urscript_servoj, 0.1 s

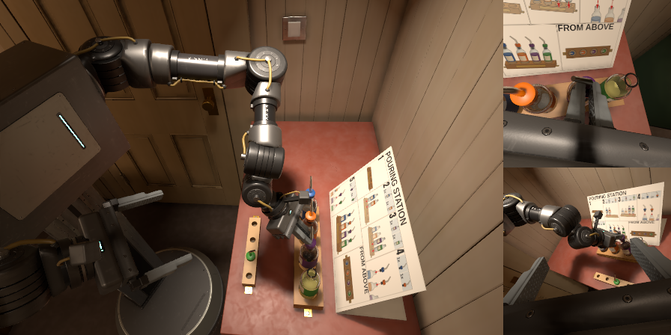R joints 76 30 -52 139 -64 -24 -42, 444 6 515, 37 84 -40, 81 -50 -31, 110. L joints 79 36 -106 104 -51 -51 -30, 614 238 207, 65 4 -76, 7 -100 0, 7. Torso joints 919. Base. Camera 709 -110 944, -37 52 -77, 87 49 -8
servoj([1.3205, 0.5299, -0.9005, 2.4208, -1.1235, -0.4156, -0.7348]) # right
rq_move(0) # right
servoj([1.3874, 0.6287, -1.8438, 1.8190, -0.8816, -0.8900, -0.5322]) # left
rq_move(239) # left
set_torso([0.919])
set_base([0.000, 0.000, 0.0000])

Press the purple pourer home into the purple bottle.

servoj([1.3874, 0.6245, -1.8451, 1.8140, -0.8915, -0.8887, -0.5288]) # left
rq_move(195) # left
